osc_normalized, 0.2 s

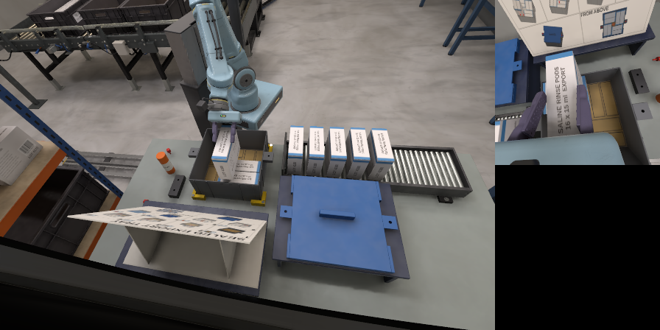R 259 -452 267, 28 -75 -60, -93 -36 1, 48. Base. Camera 667 -811 813, -38 46 -80, 85 51 -12

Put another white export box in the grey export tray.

[0.000, 0.000, 0.000, 0.000, 0.000, 0.000, -0.08, -0.310, -0.118, 0.000]
